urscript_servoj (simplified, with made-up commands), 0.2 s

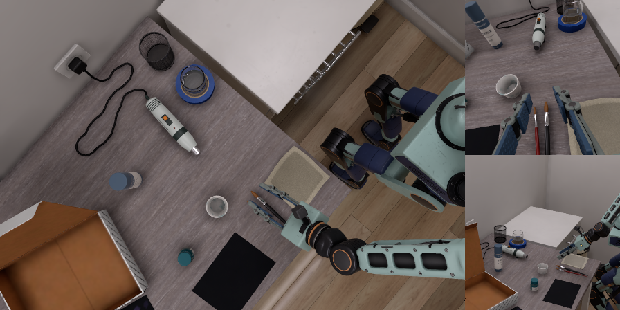R joints -107 40 -32 110 129 -33 119, 296 489 89, 72 10 -69, 14 -99 0, 44. Torso joints 249. Camera 408 487 1047, 2 -3 -100, -76 -65 1
servoj([-1.8711, 0.6947, -0.5568, 1.9129, 2.2464, -0.5735, 2.0848])
rq_move(174)
set_torso([0.249])

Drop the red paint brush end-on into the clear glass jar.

servoj([-1.8338, 0.7468, -0.4182, 1.8056, 2.2824, -0.7123, 2.1270])
rq_move(190)
